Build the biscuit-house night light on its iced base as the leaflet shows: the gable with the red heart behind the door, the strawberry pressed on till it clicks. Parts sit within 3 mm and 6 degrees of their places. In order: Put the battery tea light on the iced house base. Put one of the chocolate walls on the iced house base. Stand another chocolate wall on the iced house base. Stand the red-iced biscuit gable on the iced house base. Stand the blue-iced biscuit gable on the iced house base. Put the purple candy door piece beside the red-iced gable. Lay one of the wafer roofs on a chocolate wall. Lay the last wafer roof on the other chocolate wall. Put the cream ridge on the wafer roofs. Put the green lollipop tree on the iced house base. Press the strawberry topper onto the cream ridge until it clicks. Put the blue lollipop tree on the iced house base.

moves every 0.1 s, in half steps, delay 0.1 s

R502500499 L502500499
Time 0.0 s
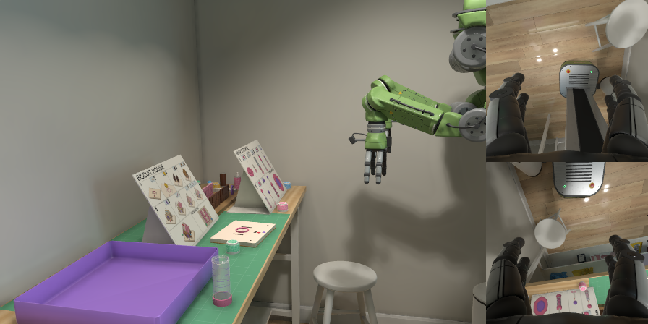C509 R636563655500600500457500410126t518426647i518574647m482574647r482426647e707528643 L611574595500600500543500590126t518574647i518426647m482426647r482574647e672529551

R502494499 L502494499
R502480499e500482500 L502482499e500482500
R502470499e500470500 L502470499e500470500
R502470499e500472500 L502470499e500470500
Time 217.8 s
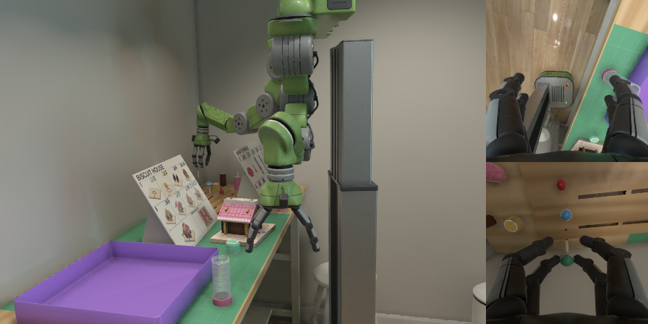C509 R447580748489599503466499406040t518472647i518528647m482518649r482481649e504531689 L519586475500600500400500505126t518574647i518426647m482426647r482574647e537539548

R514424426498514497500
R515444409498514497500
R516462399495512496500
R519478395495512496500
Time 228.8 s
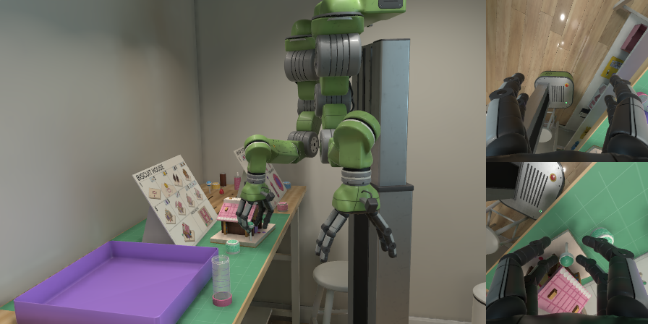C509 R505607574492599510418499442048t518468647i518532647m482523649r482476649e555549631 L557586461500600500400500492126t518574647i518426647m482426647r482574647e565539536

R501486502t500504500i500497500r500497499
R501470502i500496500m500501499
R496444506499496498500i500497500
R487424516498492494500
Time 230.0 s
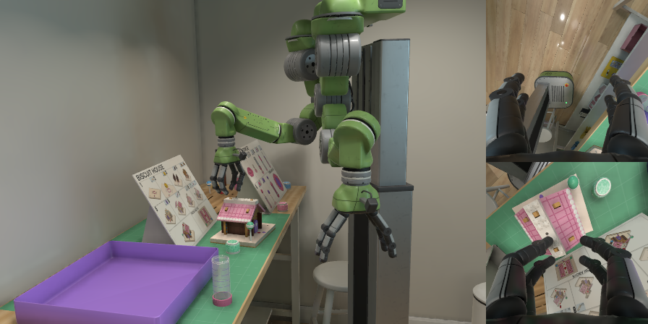C509 R484581603501600502430502428040t518472647i518528647m482528647r482472647e552537632 L557586461500600500400500491126t518574647i518426647m482426647r482574647e565539536

R455498607500490496500
R455502609501490497500e475482507
R458504610501490497500
R463504610499490498500
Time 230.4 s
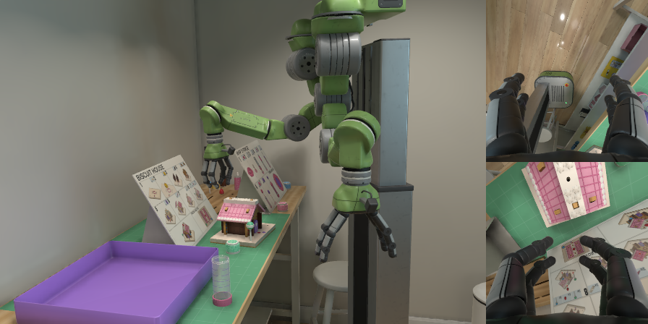C509 R474581625504600501436504423040t518472647i518528647m482528647r482472646e547534633 L557586461500600500400500491126t518574647i518426647m482426647r482574647e565539536

R466504613499490498500
R469502614501490497500
R473498614502488495500
R480496615502488495500
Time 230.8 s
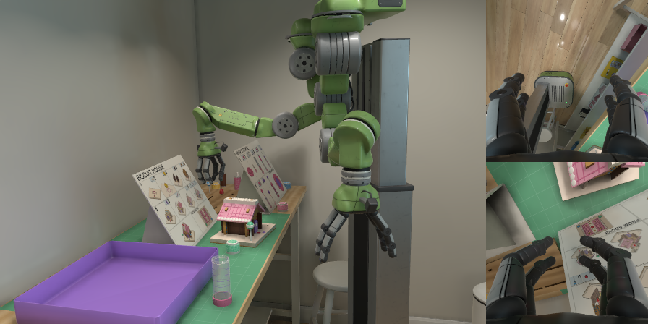C509 R467582648507600500442504418040t518472647i518528647m482528647r482472646e539531636 L557586461500600500400500491126t518574647i518426647m482426647r482574647e565539536

R487496617501488497500
R496498617501488497500e468480538 Le500502500
R504502616501488497500e474484540
R509506616500488500500e479490542
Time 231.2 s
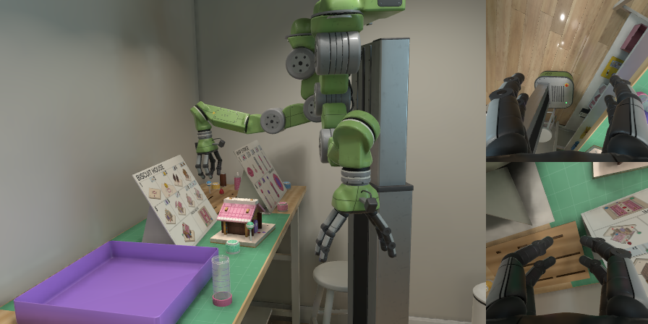C509 R465581673511599500450506414040t518472647i518528647m482528647r482472646e531527644 L557586461500600500400500492126t518574647i518426647m482426647r482574647e565539536

R512510614501490502500e483496542
R514512614502490504500e485496546
R517516615502488504500e486496548
R519518614501488506500
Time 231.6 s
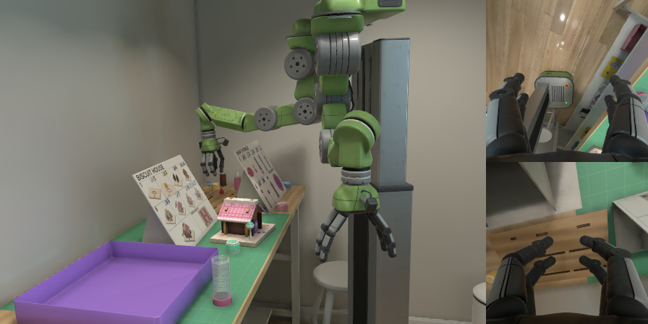C509 R467584697510600500457504410040t518472647i518528647m482528647r482472646e526525653 L557586461500600500400500492126t518574647i518426647m482426647r482574647e565539536

R518520612501488506500
R520524611502488506500
R520530611502488506500
R520536607501488508500
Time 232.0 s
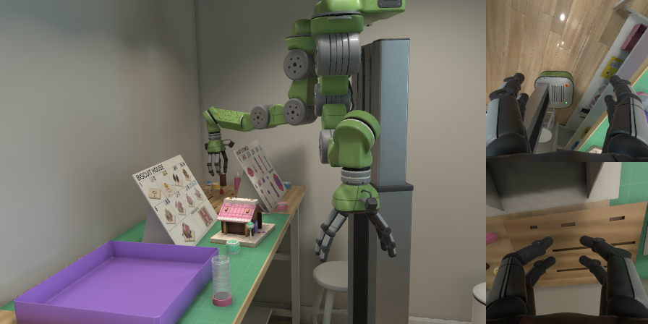C509 R471589720507600500465502406040t518472647i518528647m482528647r482472646e523524665 L557586461500600500400500492126t518574647i518426647m482426647r482574647e565540536

R520540596501490508500
R518544582501490508500
R514536557502492506500
R510526533502496506500
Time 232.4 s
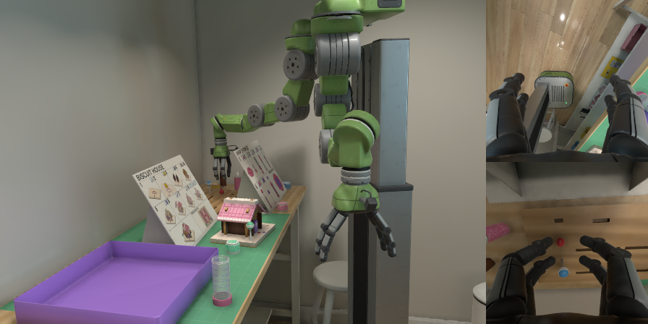C509 R474598739502600499472500404040t518472647i518528647m482528647r482472646e520523679 L557586461500600500400500492126t518574647i518426647m482426647r482574647e565540536

R506512513
hold
hold
R502498499
